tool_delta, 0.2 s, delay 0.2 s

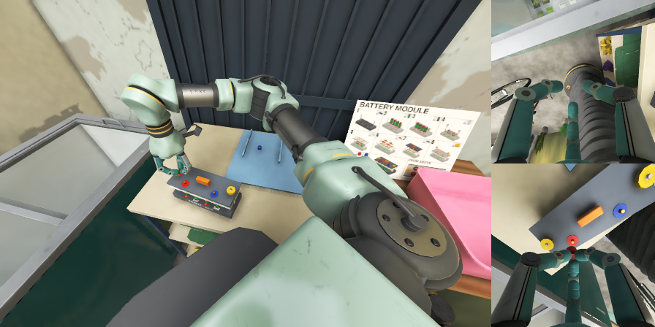R -211 400 344, 1 100 -1, 7 -1 -100, 7, tips 0 -12 142, 10 5 143, -9 6 143. L -477 329 12, 0 100 0, 0 0 100, 37, tips 0 27 146, 23 -13 146, -23 -13 146. Base. Head -37 47. Camera 1393, 0 73 68, 100 0 0

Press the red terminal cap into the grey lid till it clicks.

R514461526500500500497t500514491i479487483m521487483 L500500500500500500499t500499500i500500500m500501500 B500500500 E501500
